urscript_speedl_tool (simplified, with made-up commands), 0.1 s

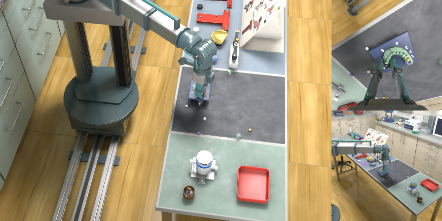R 124 1450 1176, 0 100 0, 55 0 83, 17. Base. Camera 2367, -1 80 60, 100 1 0

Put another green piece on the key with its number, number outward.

speedl(in_tool([0.000, 0.000, 0.000, 0.00, 0.00, 0.00]), a=5)
rq_move(170)
set_base([0.000, 0.000, 0.00])
